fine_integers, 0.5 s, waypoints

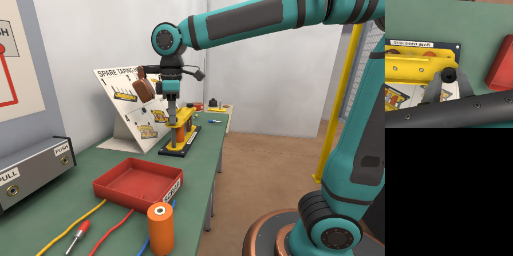R 560 -9 119, 0 0 -100, -26 97 0, 28. Camera 377 552 303, 19 -92 -35, -98 -21 0
55978,-931,11942,-4137,31123,29,2836

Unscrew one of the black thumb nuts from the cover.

55945,-913,12043,-20972,23397,49,0
